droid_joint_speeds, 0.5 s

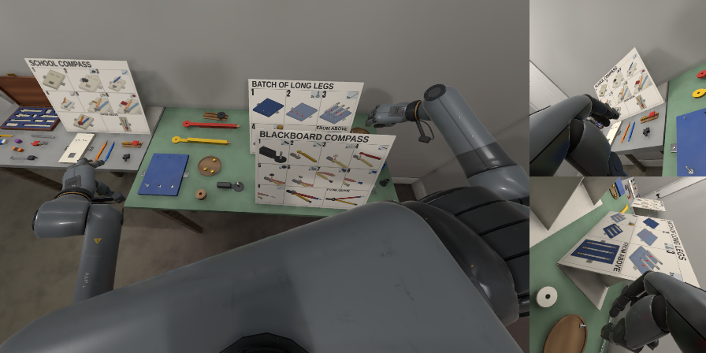R joints -18 61 20 89 97 -56 -95, 467 -601 140, 45 -27 -85, 52 86 0, 0, tips 24 33 125, 25 63 124, 6 34 83, -12 31 78. L joints -21 28 -2 126 -7 -47 35, 498 383 176, 40 15 -91, -89 -19 -42, 96, tips 17 13 122, 29 -106 123, 6 -107 125, -18 -107 121. Torso joints 721. Base. Head -18 63. Camera 109 -20 676, 44 -14 -89, -31 -95 0

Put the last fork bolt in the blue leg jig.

[0.76, -0.21, -0.44, -0.86, -0.07, -0.06, -0.45, 1.00, 0.000, 0.000, 0.000, 0.000, 0.000, 0.000, 0.000, 0.000, 0.000, 0.000, 0.000, 0.000, -0.01, 0.00, 0.00, 0.01, 0.00, 0.00, 0.00, 0.00, 0.000, 0.000, 0.000, 0.000, 0.000, 0.000, 0.000, 0.000, 0.000, 0.000, 0.000, 0.000, 0.000, 0.000, 0.000, 0.000, 0.00, 0.00]
